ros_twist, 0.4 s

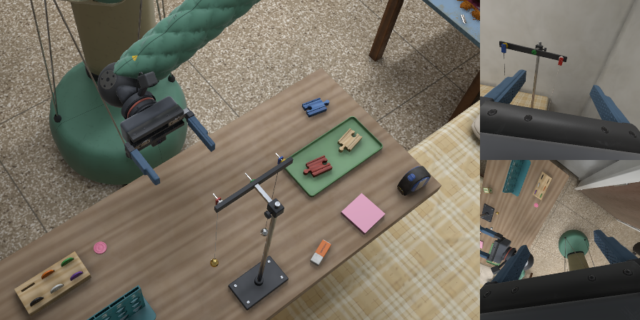R 792 64 579, 0 0 -100, 0 -100 0, 110. L 774 420 365, 71 71 0, 71 -71 0, 110. Camera 1319 545 1312, -51 -2 -86, -13 99 5

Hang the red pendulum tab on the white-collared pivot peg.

right_twist: {linear: {x: 0.000, y: 0.000, z: 0.000}, angular: {x: 0.00, y: 0.00, z: 0.00}}
right_gripper: {position: 0.110}
left_twist: {linear: {x: -0.018, y: -0.019, z: 0.000}, angular: {x: 0.00, y: 0.00, z: 0.00}}
left_gripper: {position: 0.110}
